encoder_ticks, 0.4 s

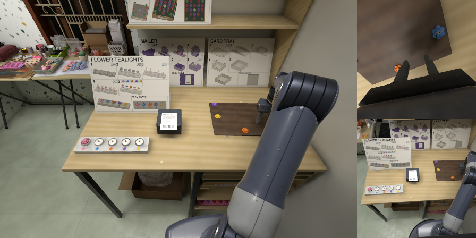R joints 35 50 58 1 71 -20, 528 -327 61, 2 0 -100, -27 -96 -1, 42. Torso joints 424. Base. Head -6 45. Camera 22 144 632, 70 -7 -71, -10 -99 0
2449,2613,2713,2057,2859,1825,42,424,0,0,2048,1980,2561

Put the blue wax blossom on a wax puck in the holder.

2497,2748,2475,2045,2966,1822,42,424,0,0,2048,1980,2561
